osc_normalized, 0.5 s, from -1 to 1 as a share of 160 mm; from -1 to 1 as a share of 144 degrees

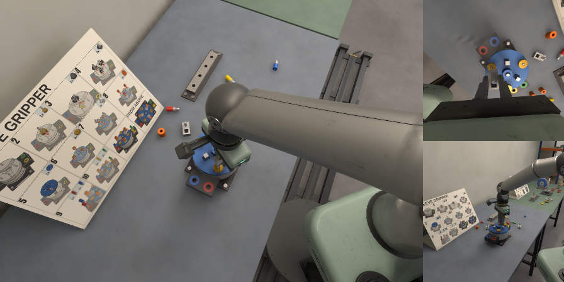R 323 371 150, 0 0 -100, 97 22 0, 21. Base. Camera 155 464 686, 37 -14 -92, -34 -94 1

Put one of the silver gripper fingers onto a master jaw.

[0.171, 0.224, -0.134, -0.001, 0.000, 0.007, 0.99, 0.000, 0.000, 0.000]
